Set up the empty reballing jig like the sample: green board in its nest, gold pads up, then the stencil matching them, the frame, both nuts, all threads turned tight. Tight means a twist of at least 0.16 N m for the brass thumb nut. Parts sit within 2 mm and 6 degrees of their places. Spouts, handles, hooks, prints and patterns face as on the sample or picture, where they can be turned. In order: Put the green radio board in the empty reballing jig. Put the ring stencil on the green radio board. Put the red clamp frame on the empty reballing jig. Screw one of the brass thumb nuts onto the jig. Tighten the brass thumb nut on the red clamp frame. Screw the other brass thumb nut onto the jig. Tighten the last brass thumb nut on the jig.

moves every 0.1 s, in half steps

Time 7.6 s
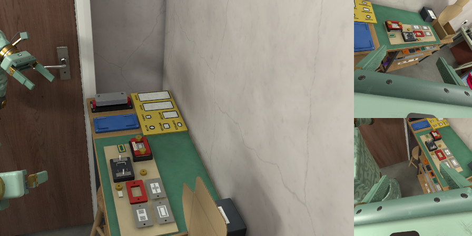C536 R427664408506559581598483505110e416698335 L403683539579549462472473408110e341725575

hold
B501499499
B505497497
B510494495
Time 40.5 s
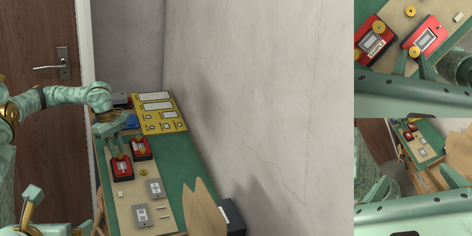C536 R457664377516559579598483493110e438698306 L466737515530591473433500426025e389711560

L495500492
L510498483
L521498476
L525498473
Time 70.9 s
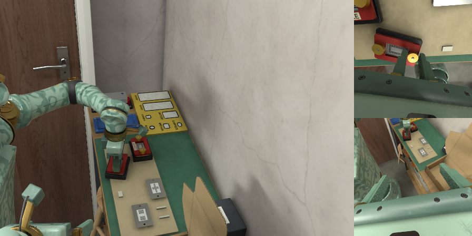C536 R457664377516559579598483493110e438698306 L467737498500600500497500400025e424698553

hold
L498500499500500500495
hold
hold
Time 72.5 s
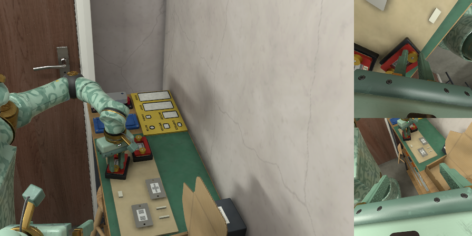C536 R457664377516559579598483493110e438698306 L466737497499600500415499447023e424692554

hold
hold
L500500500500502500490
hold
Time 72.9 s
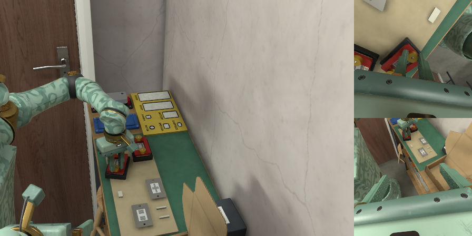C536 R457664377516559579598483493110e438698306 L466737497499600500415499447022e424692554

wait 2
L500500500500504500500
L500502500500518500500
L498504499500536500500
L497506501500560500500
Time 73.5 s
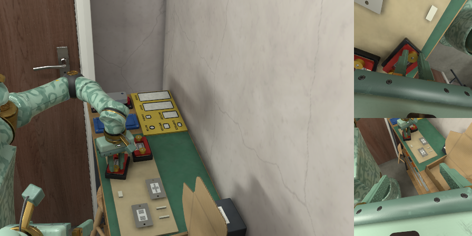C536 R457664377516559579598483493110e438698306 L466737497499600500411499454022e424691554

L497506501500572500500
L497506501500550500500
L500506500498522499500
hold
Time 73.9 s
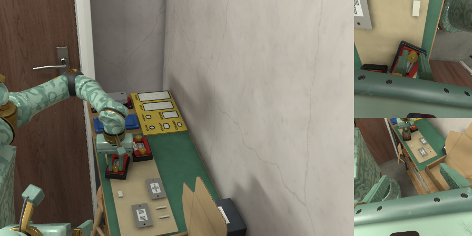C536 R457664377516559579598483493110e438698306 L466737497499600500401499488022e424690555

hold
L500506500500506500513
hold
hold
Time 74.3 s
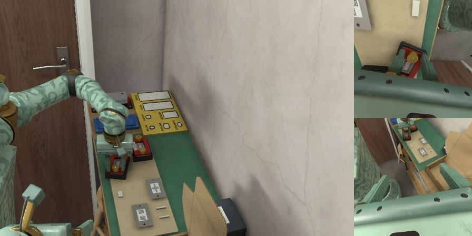C536 R457664377516559579598483493110e438698306 L466738497499600500401499489035e424690555

hold
L497496501
L499490502
L498478499
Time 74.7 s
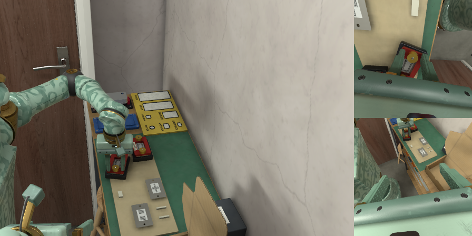C536 R457664377516559579598483493110e438698306 L466737497499600500400499490035e424690555

L494458499
L488442497
L468436495
L450436494
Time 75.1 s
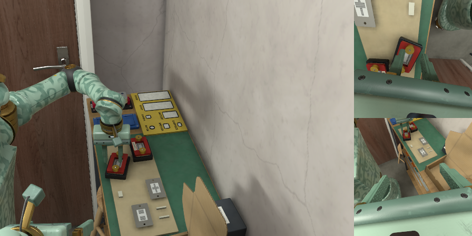C536 R457664377516559579598483493110e438698306 L464728497499600500400499491035e423685555

L443444494
L447452495
L461468495
L473482498
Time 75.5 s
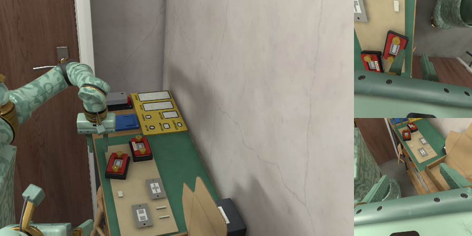C536 R457664377516559579598483493110e438698306 L452716495500600500400500491035e420681557

L487492499
hold
hold
hold
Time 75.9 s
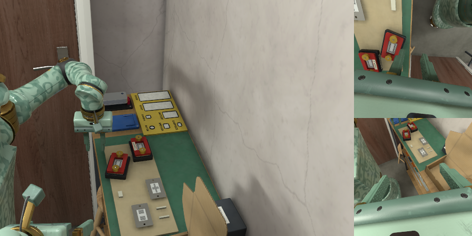C536 R457664377516559579598483493110e438698306 L451715495499600500400499490035e420680557

hold
hold
hold
hold
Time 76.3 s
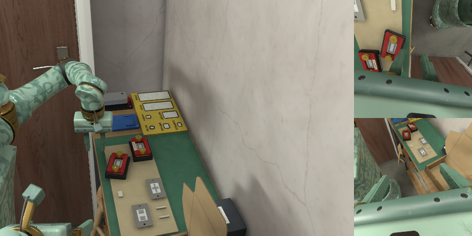C536 R457664377516559579598483493110e438698306 L451715495499600500400499490035e420680557

hold
hold
hold
hold
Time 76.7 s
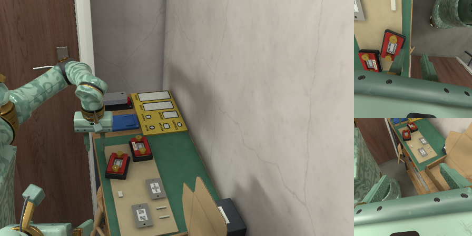C536 R457664377516559579598483493110e438698306 L451715495499600500400499490035e420680557

done
